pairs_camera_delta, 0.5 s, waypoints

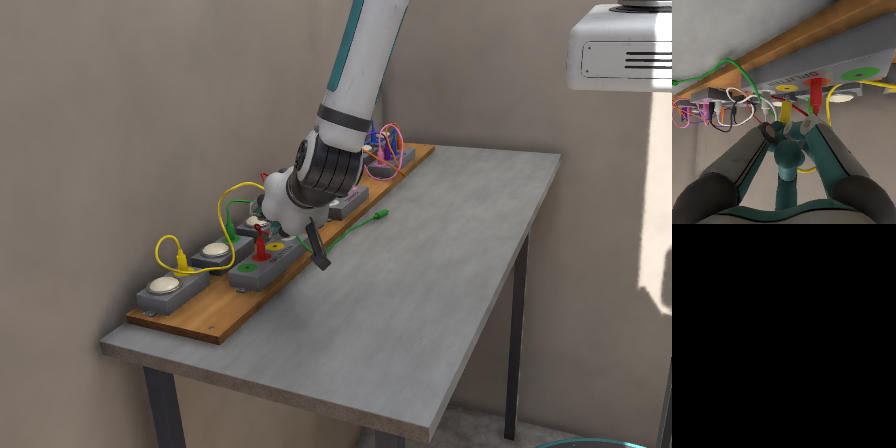R -93 -8 1020, -34 28 90, -78 -61 -10, 23, tips 0 23 110, -7 6 129, 2 11 143, 16 -18 83, -8 -1 144. Base. Camera 473, -5 -92 -38

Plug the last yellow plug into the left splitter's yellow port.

position x=-4 y=+6 z=+7 rotation rx=+0.2 ry=-1.2 rz=-4.9 grip=-2 thumb thumb_x=+0 thumb_y=+3 thumb_z=-4 index index_x=-10 index_y=+0 index_z=-11 middle middle_x=-8 middle_y=-10 middle_z=-8 ring ring_x=-3 ring_y=+1 ring_z=+10 little little_x=+11 little_y=+8 little_z=-9 | base forward=+0 left=+0 turn_left=+0.0
